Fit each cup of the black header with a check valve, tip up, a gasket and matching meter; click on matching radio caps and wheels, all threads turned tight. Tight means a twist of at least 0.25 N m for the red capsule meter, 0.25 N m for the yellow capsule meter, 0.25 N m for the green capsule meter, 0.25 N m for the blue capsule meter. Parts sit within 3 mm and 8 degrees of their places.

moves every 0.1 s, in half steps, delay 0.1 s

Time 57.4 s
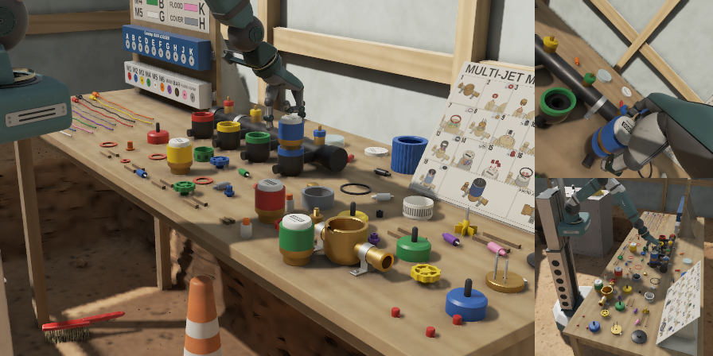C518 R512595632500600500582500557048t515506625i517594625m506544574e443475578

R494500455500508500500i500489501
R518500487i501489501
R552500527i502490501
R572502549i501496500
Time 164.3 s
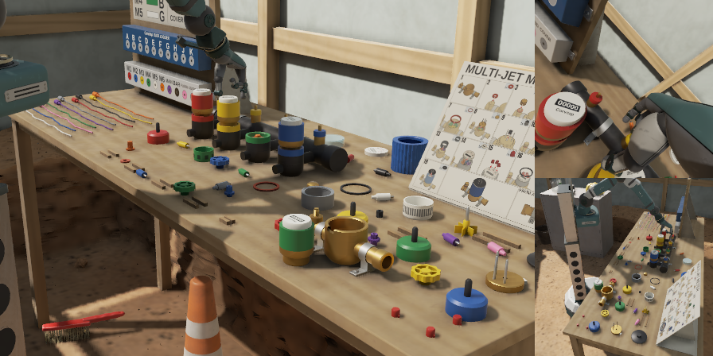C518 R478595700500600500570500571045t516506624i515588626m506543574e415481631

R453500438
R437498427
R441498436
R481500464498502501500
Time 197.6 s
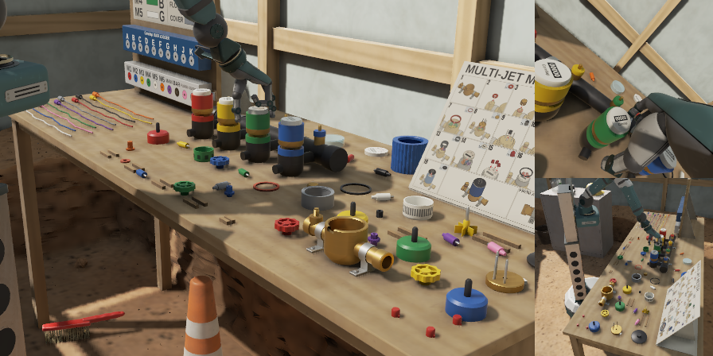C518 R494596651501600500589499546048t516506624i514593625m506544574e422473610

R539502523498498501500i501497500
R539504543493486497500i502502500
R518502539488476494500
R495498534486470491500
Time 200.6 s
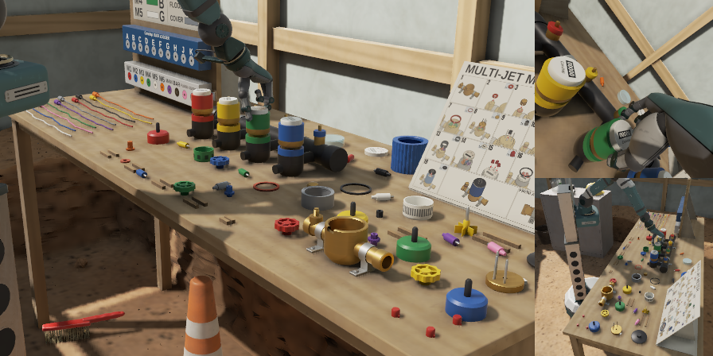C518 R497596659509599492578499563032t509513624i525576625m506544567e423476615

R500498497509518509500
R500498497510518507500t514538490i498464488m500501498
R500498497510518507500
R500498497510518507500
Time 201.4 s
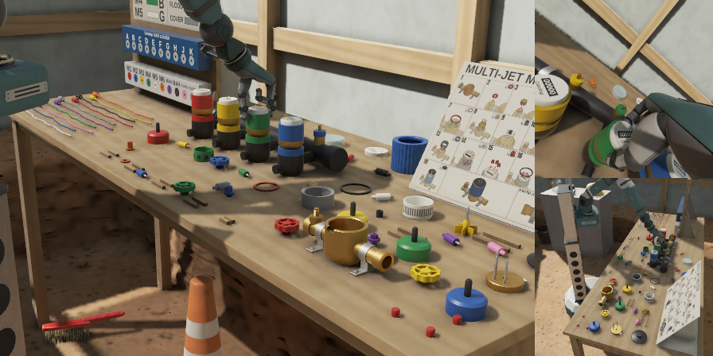C518 R496596660498600503589500545033t511513624i513577625m506545563e423476614

R503498493506510501500
R503498493506510501500
R503498493505510504500
R503498493505510504500
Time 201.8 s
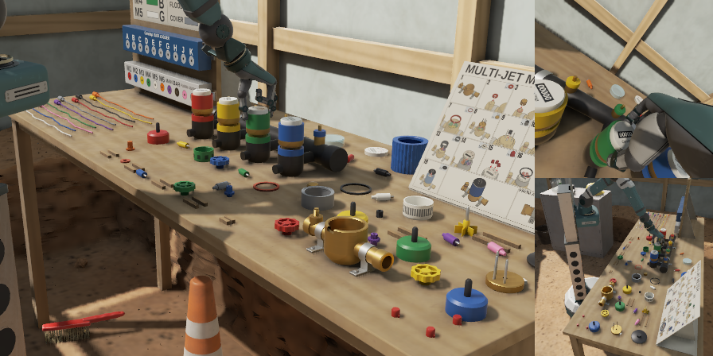C518 R496596660497600508592500539033t510513624i514578625m506545563e424476614

R503498493506510501500t518538490
R503498493506510501500
R503498493506510501500
R503498493504510502500
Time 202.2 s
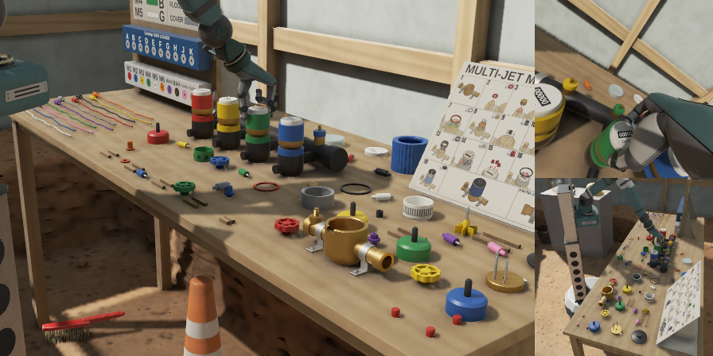C518 R496596660496599510593500536033t509513624i514578625m506545563e424476614

R503498493504510502500
R503500493507510503500t519538489i505464489
R501498492507510503500
R501498492506510501500t520538489
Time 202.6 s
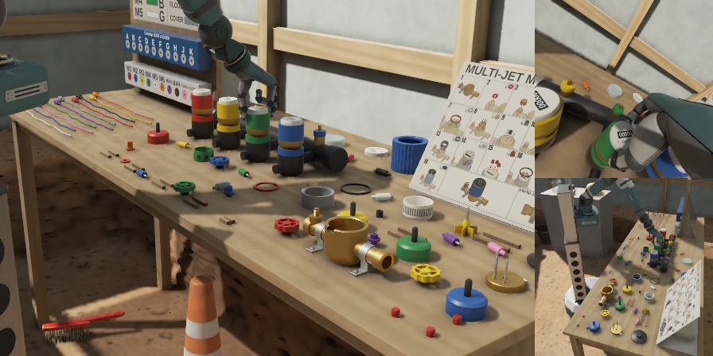C518 R496596660496599513595500532033t509513624i514578625m506545563e424476614

R498500501499498498500
hold
Rt521538489i506464489
R502500499t508537490i507462488
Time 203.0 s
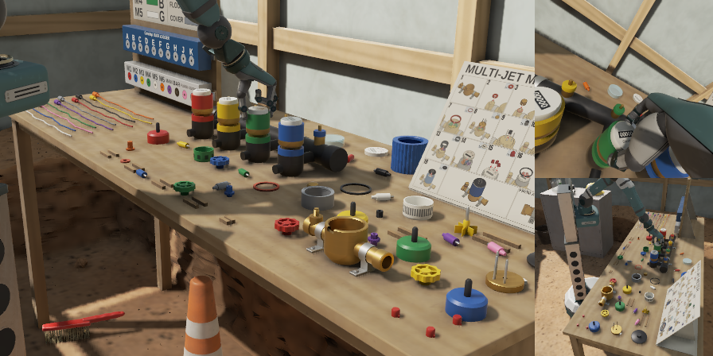C518 R496596660496599512594499534033t510514624i513578625m506545563e423476614

hold
Rt505523496i502476495
R499498506501502502500t500504500i494494499
R499492508500498500500t498498500i493502500
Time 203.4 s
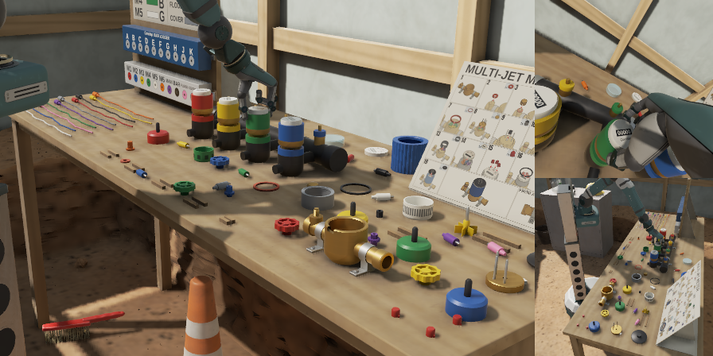C518 R496596659496599513595500532033t512513624i521578626m506545563e424476613

R499482506496492498500t501496500i497504500
R498462501492486496500t503492499i498508499m500500502
R500436497489484495500t505490500i500511499m500499506
R507422483488488497500t505494500i501506500
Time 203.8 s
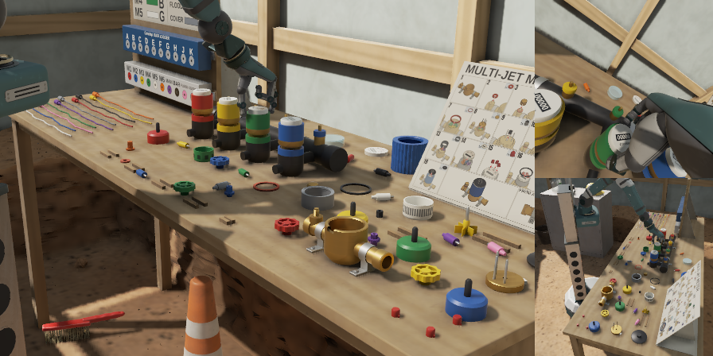C518 R496592660497599510593499537040t510509624i514583626m506545563e422474613

R520416453488494497500t503499500m500500506
R533432422490502497500t502502500m500500506
R543470395494514499500t501502500
R548508382498522501500
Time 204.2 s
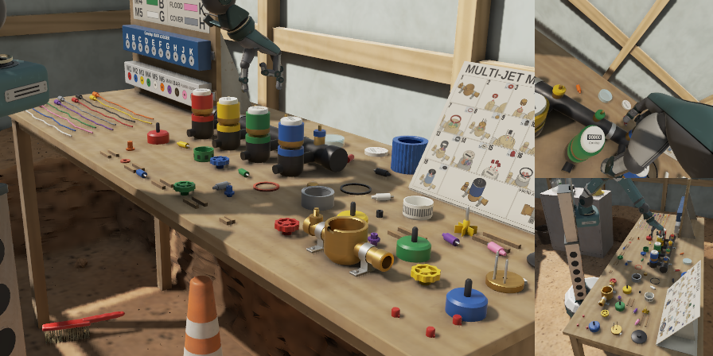C518 R500577651499600502591500541048t514504624i515589626m506544571e416465606

R550532378498524501500
R551536376498524501500m500500501
R552534374500524500500
R551534372499524498500
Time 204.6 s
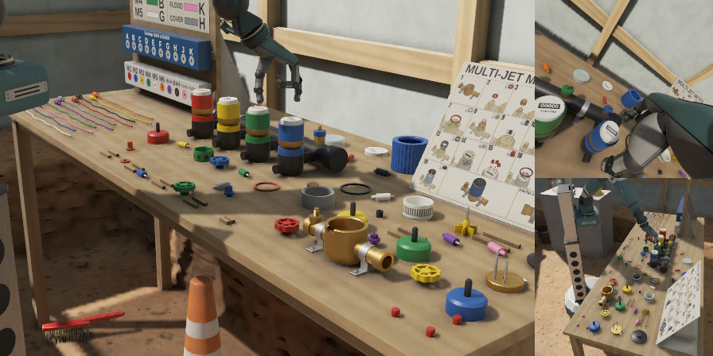C518 R509581627499600501597501526047t515504624i515589626m506544574e422467598

R549534373499524498500
R551536372500524500500
R552536374500524500500
R551536372499522498500
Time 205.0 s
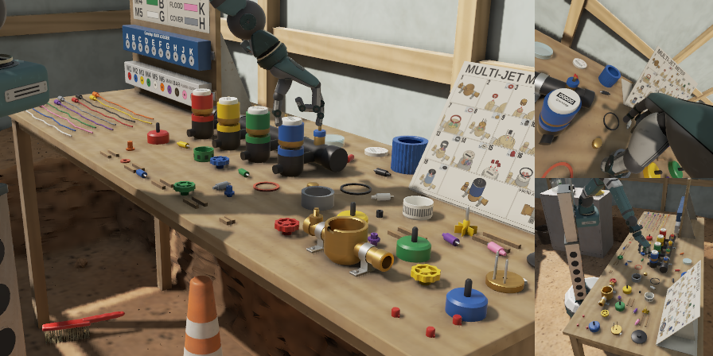C518 R520588602499600501600501509047t515504624i515589626m506544574e429473588

R549534373499520498500
R547534374500520500500
R549534376500520500500
R546532380499518498500
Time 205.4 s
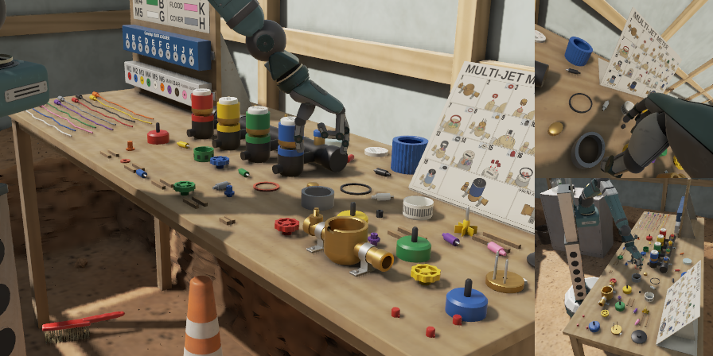C518 R530595577499600501600501494047t515504624i515589626m506544574e437483578

R539528397499516498500
R530522419499512498500
R521514443499508498500
R511508465
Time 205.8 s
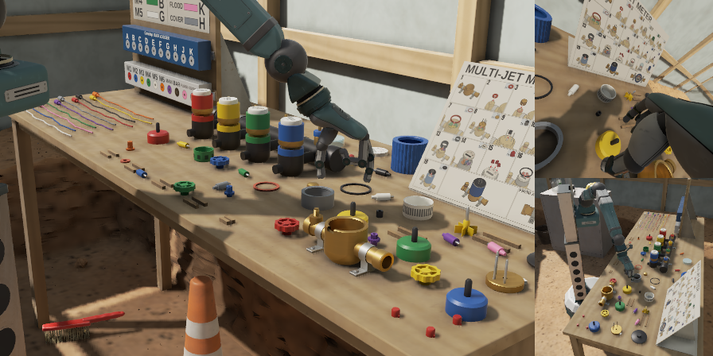C518 R538601558499600501599501483047t515504624i515589626m506544574e442493568

R505502484500502500500
hold
R500500500
hold
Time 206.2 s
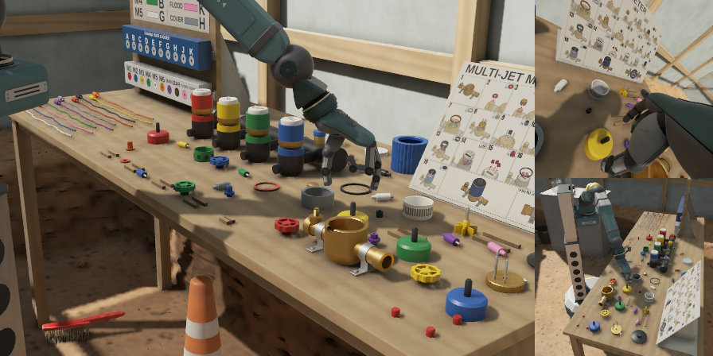C518 R540602551499600501598501480047t515504624i515589626m506544574e442496566

hold
Rt500498501i502504500m499500508
Rt500492501i505510500m499507528
Rt500486500i506514500m499533546
Rt500486498i506510499m501557541
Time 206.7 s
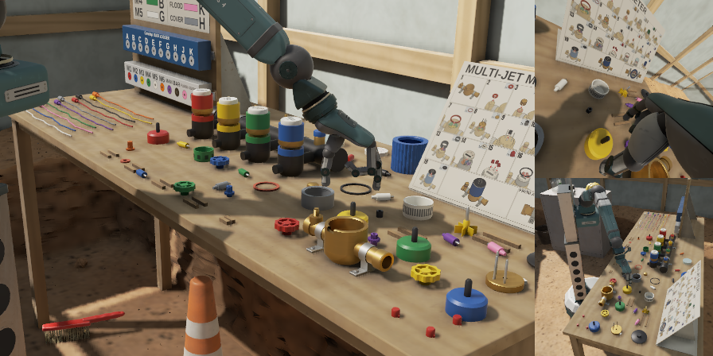C518 R540602551499600501598501480056t515499625i518596626m505545593e442496566

Rt500491498i504507499m501554523
Ri503504499m500531504
Rm500514499
hold
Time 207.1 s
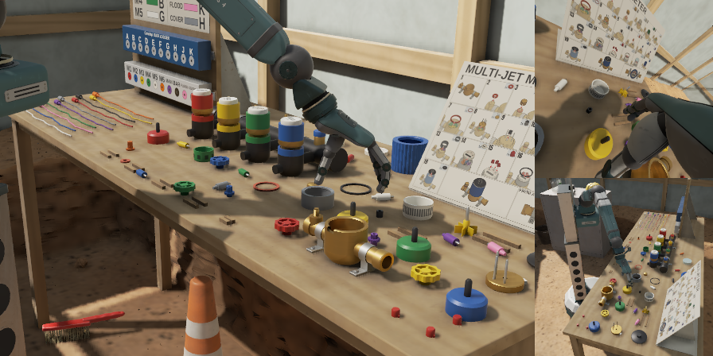C518 R540602551499600501598501480096t515488623i523605624m506602625e442496566

hold
R503514500499498498500t500511501i500494500m500491500
R506530501498498497500t500516501i500489500m500487500
R507538503t500515501m500488500
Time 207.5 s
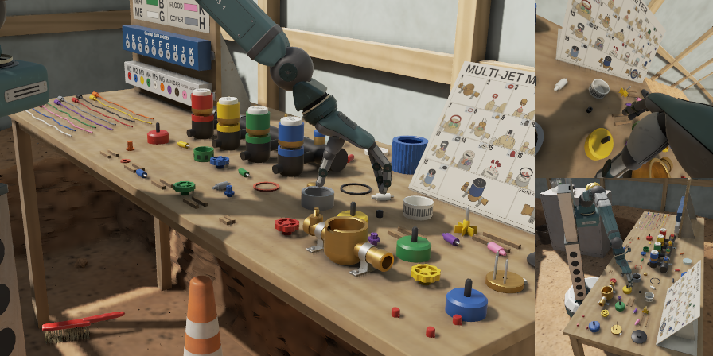C518 R540604551500600500598501481092t515493624i524600626m506601625e443497566

R507538503499498498500t500510500i500490499m500488500
R506536501i500495500m500495500
R503538500t500503500i500495500m500495500
R503538500t500505500m500499500
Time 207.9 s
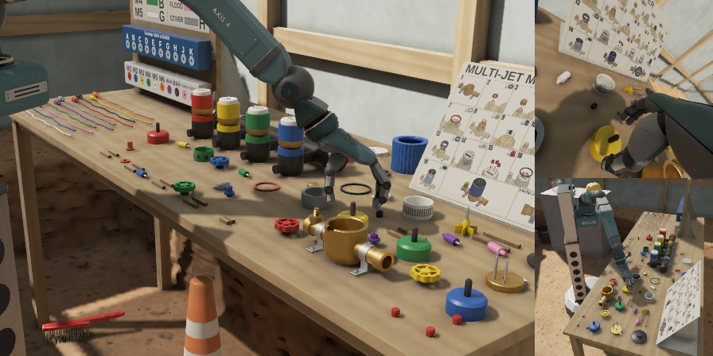C518 R542612552500600500598499482067t515506624i524588625m506589625e445503566

R501538502t500510500i500496500m500497500
R500532500t499500500i500499500m500498500
R500522500500500500500t500497500
R500512500i500501500
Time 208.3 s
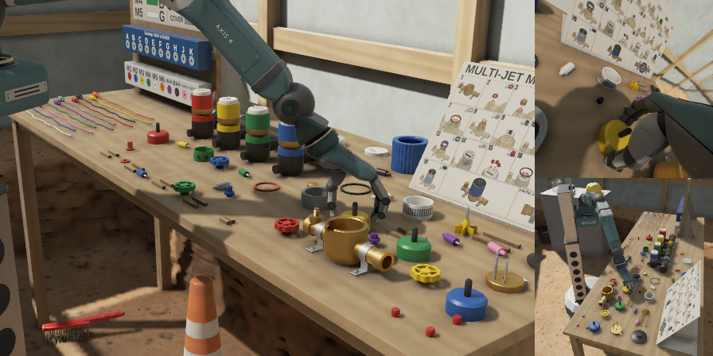C518 R542618552500600500598500482058t515512624i523585625m506587625e447509566

hold
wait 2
Rt500505500i500495500m500495500
hold
Rt500505500i500495500m500495500
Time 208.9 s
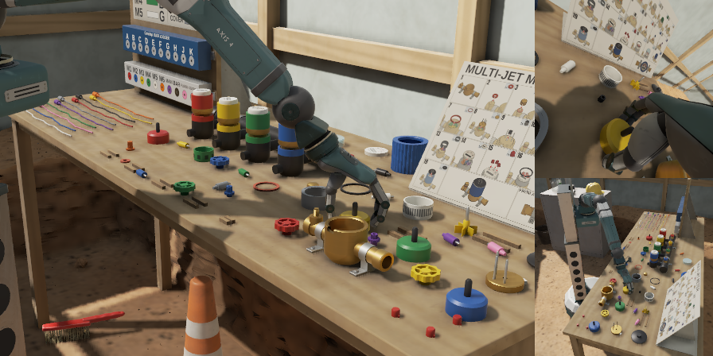C518 R542620552500600500598500482059t515510624i524583625m506584625e447510566

Rt500504500i500495500m500495500
Rt500499500i500495500m500495500
Rt500502500i500499500m500499500
Rt500508500i500499500m500499500
Rt501515499i500497500m500497499
R500492500t501515499i500495500m500495499
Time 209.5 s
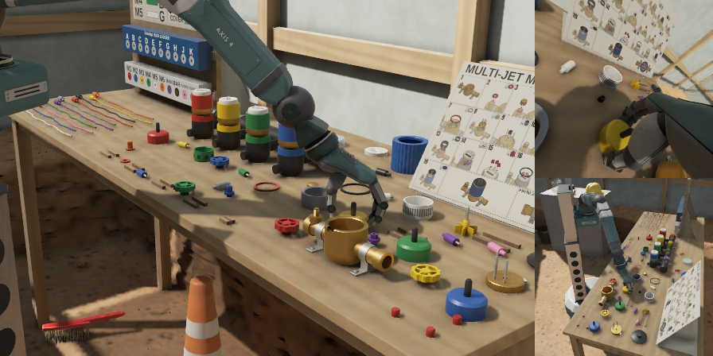C518 R542620552500600500598500482053t515512625i524580625m506580626e447510566

R500480500t501514498i499492499m500492498
R500458500
R500434500
R496410505501500502500
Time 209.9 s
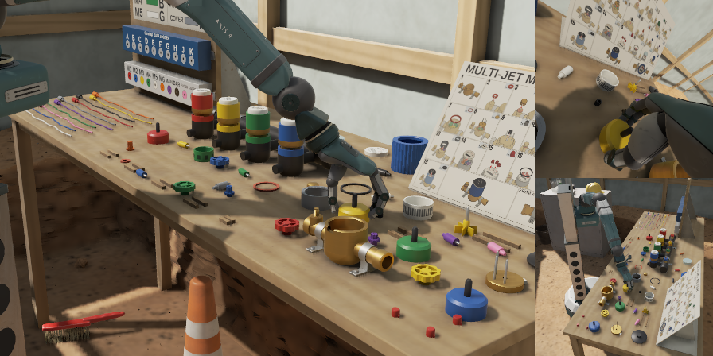C518 R542614552501600500598499482051t515513624i524579625m506580625e446507566

R490390517501498502500
R479390542500494500500
R464410573500488500500
R453440598500484503500
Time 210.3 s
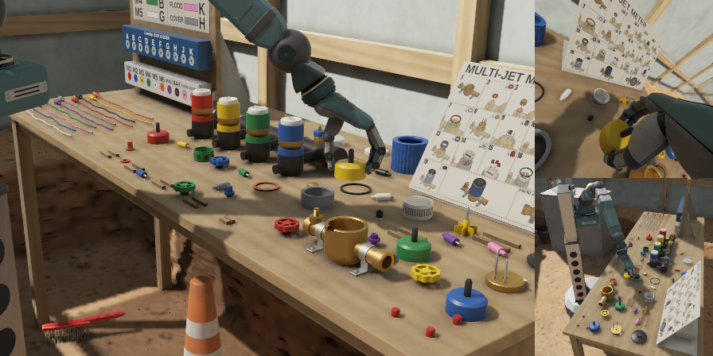C518 R539593558501600500599499484051t515513624i524579625m506580625e440491569

R448468612500482503500
R445488619501482502500
R441494624501480502500
R441494624500478500500
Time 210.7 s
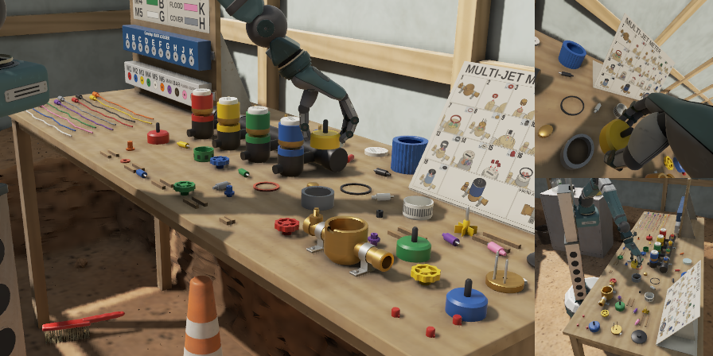C518 R528587580500600500600500497051t515513624i524579625m506580625e433478578

R441494624500478500500
R441494624501478502500
R441494624501476502500
R441492624501476502500
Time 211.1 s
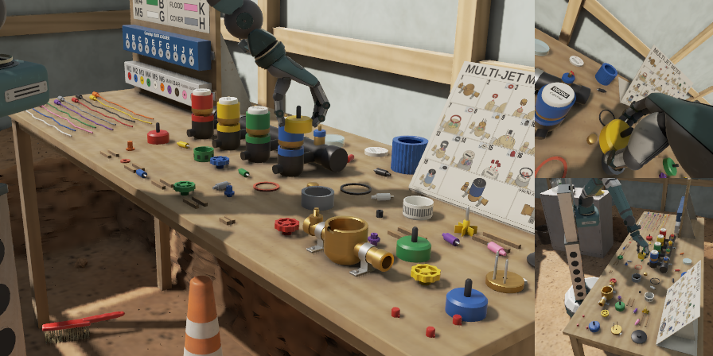C518 R516586604500600500599500513051t515513624i524579625m506580625e427471588

R441492624500476500500
R441492624500476500500
R441494624501474502500
R441494624501474502500
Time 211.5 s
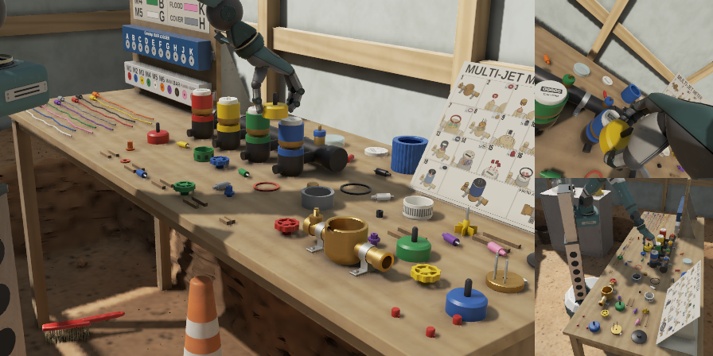C518 R506584626500600500596500528051t515513624i524579625m506580625e421467597

R441494624501474502500
R440492625500474500500
R440492625500474500500
R441492624500474500500
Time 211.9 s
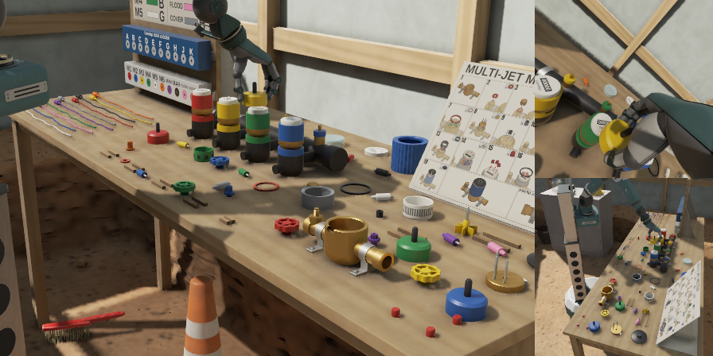C518 R494583650500600499589500545051t515513624i524579625m506580625e416466607

R440494625501476502500
R444498614503478500500
R450504598502480499500
R464510573500486500500
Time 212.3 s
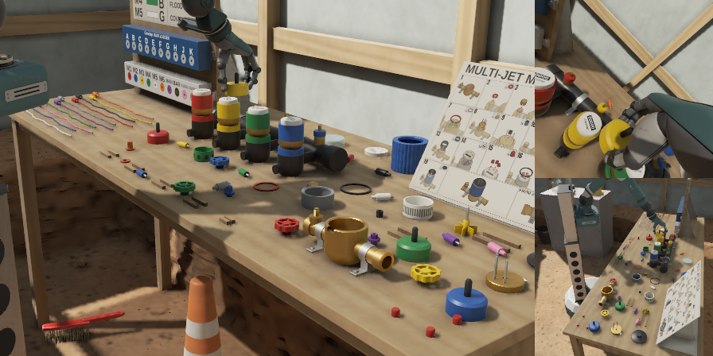C518 R481582677500600500579500562051t515513624i524579625m506580625e412467616

R477514546501492502500
R486514525
R493508510502498499500
hold
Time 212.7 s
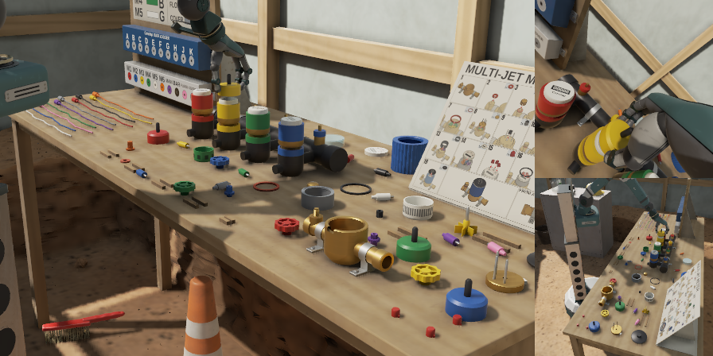C518 R477585685500600500575500566051t515513624i524579625m506580625e411470622

hold
hold
R500512500
R497524500
R497526500
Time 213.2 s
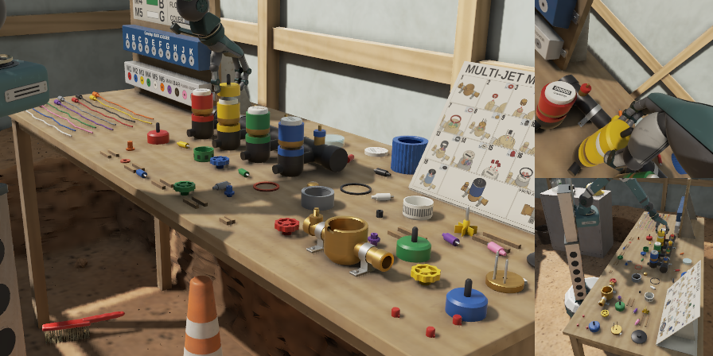C518 R477585685500600500575500566051t515513624i524579625m506580625e411470622

R498520501
R500510500
hold
hold
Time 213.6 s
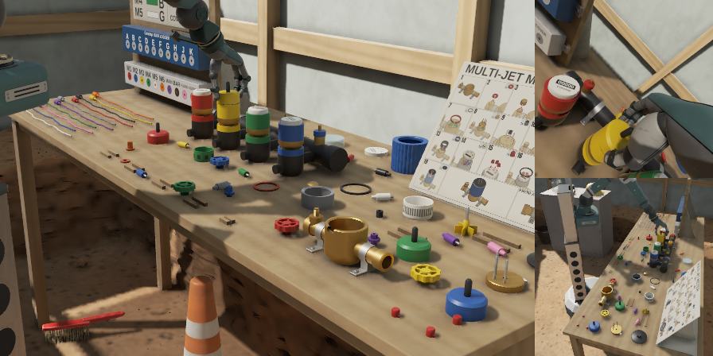C518 R477590685500600500575500566051t515513624i524579625m506580625e413472624

Rt500519497i499491499m500491498
R500502500t502535491i499483497m500483496
R500508500t504550481i498474494m500475492
R500514500498500501500t505550481
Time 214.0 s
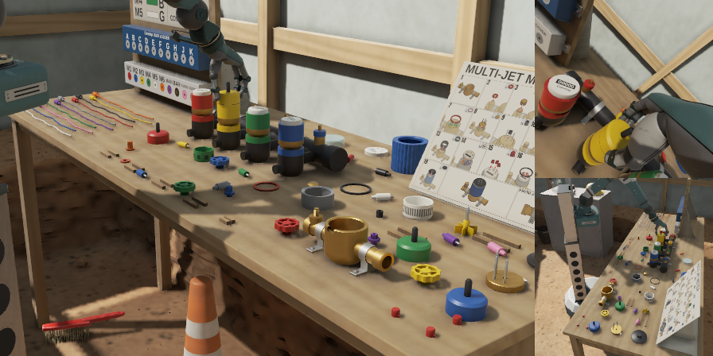C518 R477590685500600500575500566050t515514624i524579625m506579625e413472624

R500520500t505551480i497473493m499474491
R500526500
R500532500
R499538498
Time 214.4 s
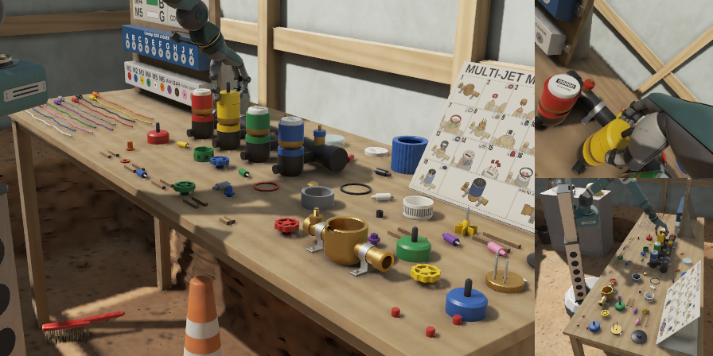C518 R477590686500600500575499566049t515514624i524578625m506579624e413473624

hold
hold
R500518500
R499504498
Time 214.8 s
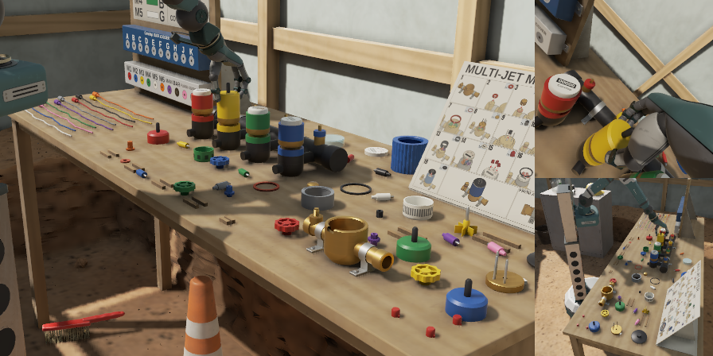C518 R477591686500600501575499566049t514514624i524578625m505578624e414474624

R499502498
R499502498
hold
hold
Rt502528494i499486498m500487497
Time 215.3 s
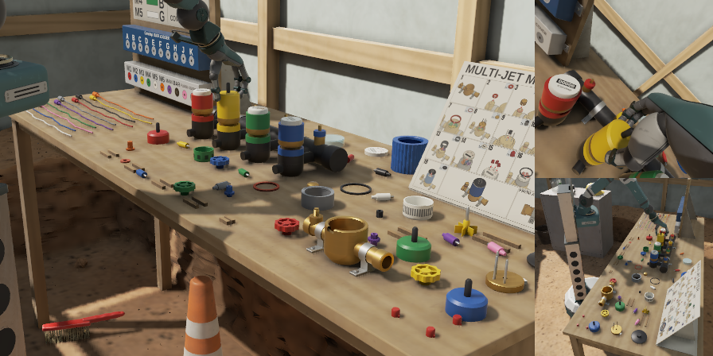C518 R477590686500600500575500566049t514514624i524578625m505579624e413473624

R499498498t500501500i500499500m500499500
R499490498t500498500i500502500m500502500
R500476500t500496500i500504500m500504500
R499448498t500489499i500510500m500510500
R491428501500498500500t501491499i500510500m500510500
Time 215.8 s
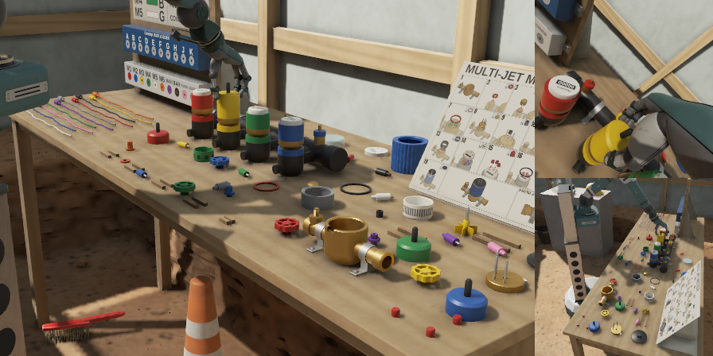C518 R477589685499600500575501566054t514512624i524580625m505581625e412472623

R465426510500494500500t501496500i500504500m501504500
R436442521500488500500t501502500i500498500m501498500
R411486527500484500500i500497500
R399530531500482500500
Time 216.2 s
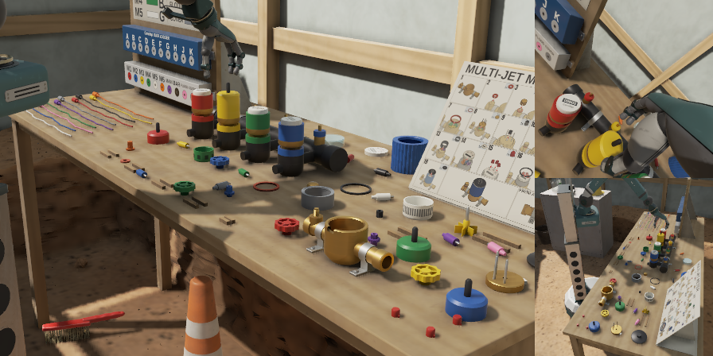C518 R470575687500600500572500569069t515504624i524588625m506589625e404463619

R397558532500482500500
R396566533500480500500
R396568533500480500500
R399570531500480500500
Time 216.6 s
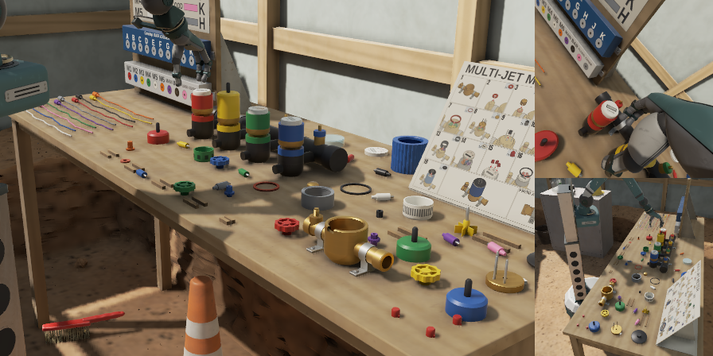C518 R452582692500600500564500577065t515506624i524586625m507587625e399463624

R416564527500484503500
R432554522501488502500
R453542514500492500500
R473532507500494500500
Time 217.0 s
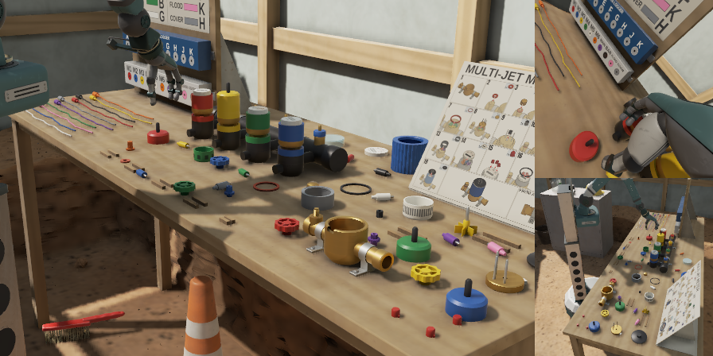C518 R433597699500600500552500585065t515506624i524586625m507587625e397469633

R489516505
hold
R498500501
hold
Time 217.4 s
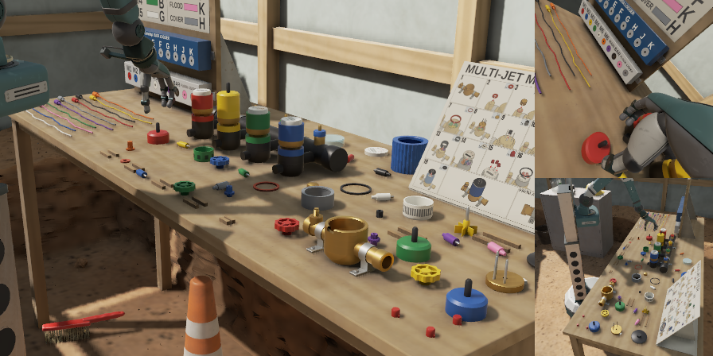C518 R429601700500600500550500587065t515506624i524586625m507587625e397471636

R500504500
R500518500
R500536500
R500558500
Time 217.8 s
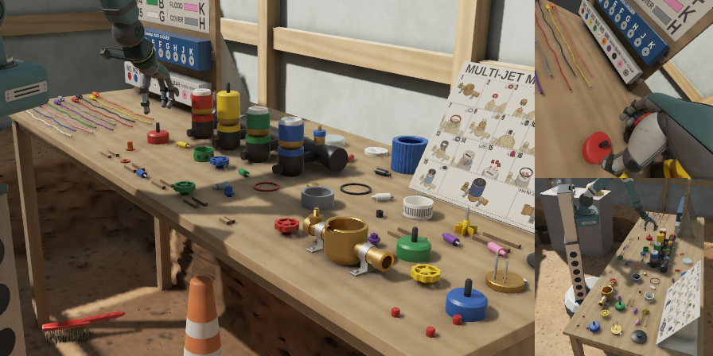C518 R429602700500600500550500587065t515506624i524586625m507587625e397472636

R500568500
R500564500
R500552500
R500536500
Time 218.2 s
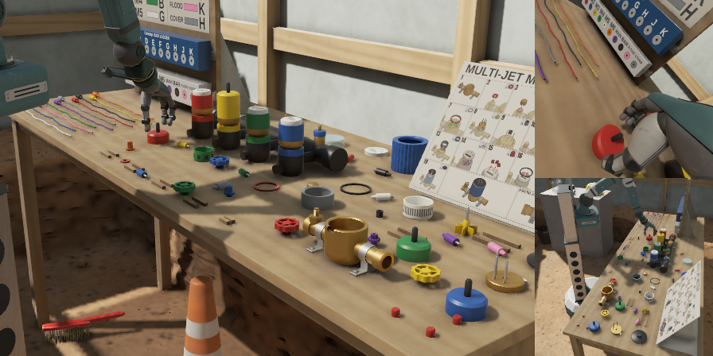C518 R429615700500600500550501587065t515506624i524586625m507587625e400481642

R500522500
hold
R500502500
hold
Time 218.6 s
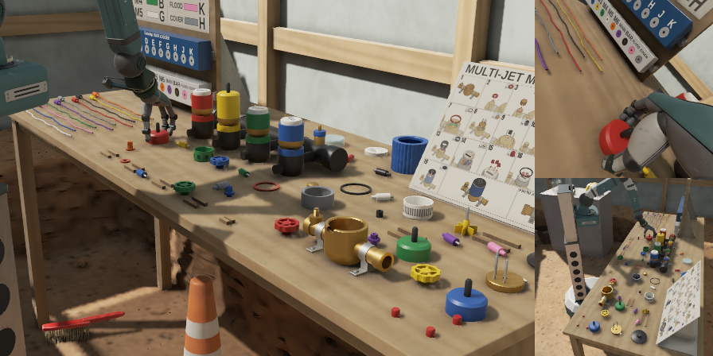C518 R429620700500600500550500587065t515506624i524586625m507587625e402485645

hold
Rt500507500i500494500m500495500
hold
Ri500494500m500495500
Rt500505500i500495500m500495500
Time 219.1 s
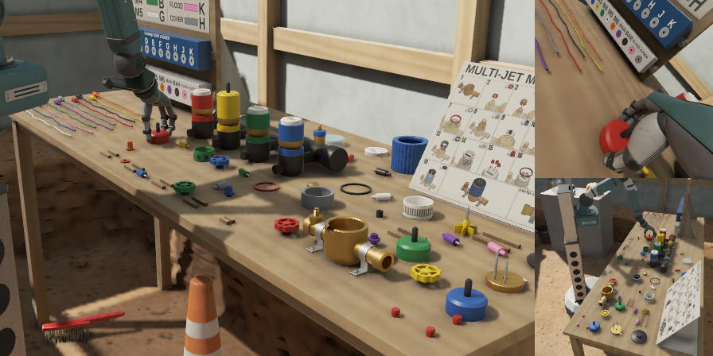C518 R429620700500600500550500587055t516512624i524581625m506583625e402485645

Rt500500501i500499500m500495500
Rt500501500m500499500
Rt500507500i499497500m500499500
Rt500514499i499494500m500497499
R500494500t500514499m500495499
R500482500t501514498i500492499m500493498
R500460500m500492499
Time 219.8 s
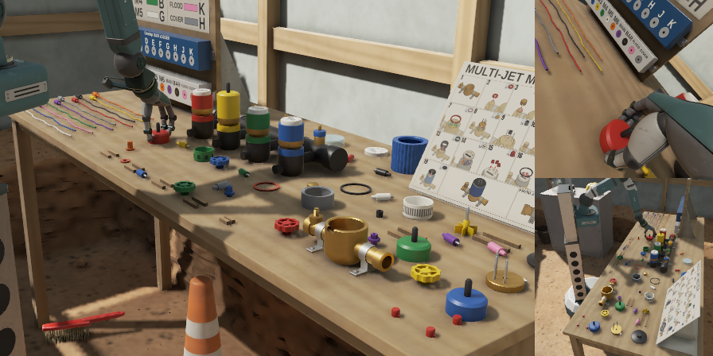C518 R429620700500600500550500587052t515514624i524580626m506581625e402485645

R500436500
R502410499i499493499m500493499
R503388500
R517380507500502500500
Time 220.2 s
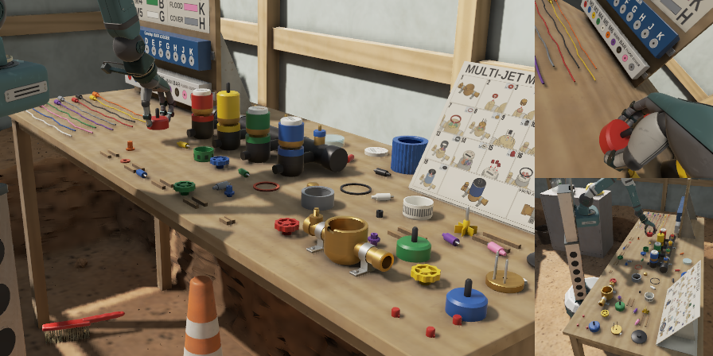C518 R429610700500600500550500587051t515513624i524579625m507580625e398476639

R539386516500504500500
R568410530500508500500
R595444540500512500500
R604478541500512500500
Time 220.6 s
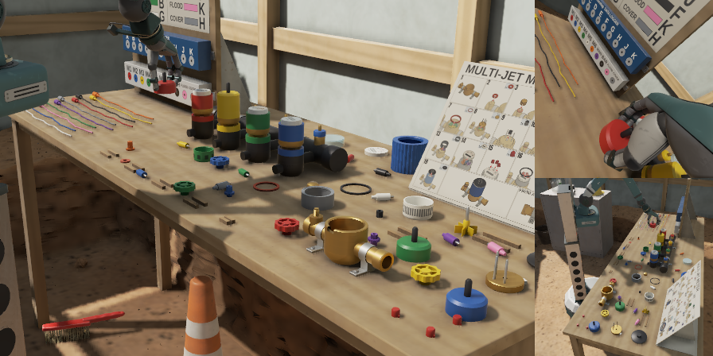C518 R436585703500600500553500585051t515513624i524579625m507580625e395465629

R596498537500510500500
R570510526500508500500
R545516514
R522516506
